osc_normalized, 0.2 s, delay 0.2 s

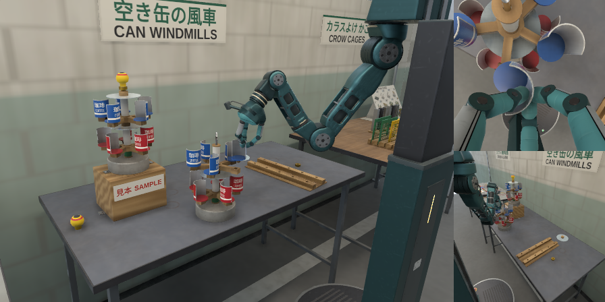R 325 367 288, 24 3 -97, 11 -99 0, 0, tips 0 -9 152, 7 4 151, -6 4 152. Base. Camera -562 1093 643, 77 -56 -32, -58 -81 2

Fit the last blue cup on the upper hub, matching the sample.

[0.000, 0.002, 0.005, 0.000, 0.000, 0.000, 1.00, 0.000, 0.000, 0.000, 0.000, 0.000, 0.000, 0.000, 0.000, 0.000, 0.000, 0.000, 0.000]
